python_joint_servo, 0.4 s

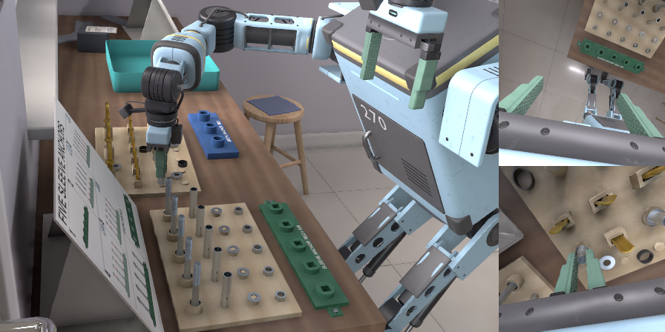R joints 121 35 -100 87 -89 80 -102, 572 -194 51, -1 0 -100, -43 -90 0, 14. L joints 25 137 40 108 144 -96 41, 368 278 419, 0 0 -100, 0 -100 0, 110. Torso joints 346. Base. Camera 907 907 689, -40 -79 -47, -91 41 9
right.servo_j([2.113, 0.603, -1.739, 1.515, -1.553, 1.405, -1.786])
right.gripper.move(0.014)
left.servo_j([0.433, 2.398, 0.692, 1.877, 2.505, -1.675, 0.716])
left.gripper.move(0.110)
torso.move(0.346)
base.move(0.000, 0.000, 0.000)

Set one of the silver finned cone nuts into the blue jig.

right.servo_j([2.143, 0.613, -1.722, 1.531, -1.532, 1.440, -1.783])
right.gripper.move(0.000)
